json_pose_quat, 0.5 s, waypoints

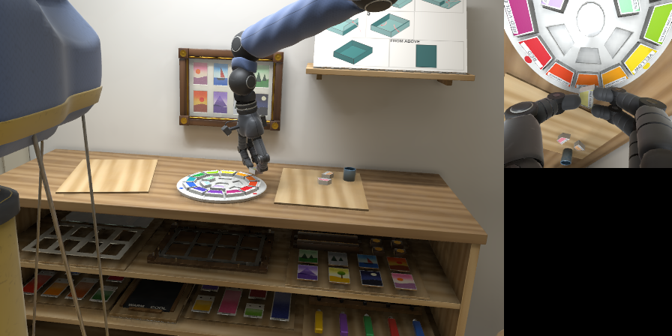R 682 -417 851, 11 -18 -98, 87 49 1, 17, tips 0 -23 159, 15 17 160, -15 16 160. Base. Camera -689 -570 1263, 95 12 -29, 13 -99 3
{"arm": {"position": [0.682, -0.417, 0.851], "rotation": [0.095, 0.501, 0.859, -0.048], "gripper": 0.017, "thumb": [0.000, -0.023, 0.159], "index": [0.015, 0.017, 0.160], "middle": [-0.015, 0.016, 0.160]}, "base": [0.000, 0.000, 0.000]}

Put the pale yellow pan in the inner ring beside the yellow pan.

{"arm": {"position": [0.675, -0.323, 0.843], "rotation": [0.078, 0.699, 0.707, -0.069], "gripper": 0.002, "thumb": [0.000, -0.016, 0.155], "index": [0.015, 0.013, 0.159], "middle": [-0.015, 0.012, 0.158]}}
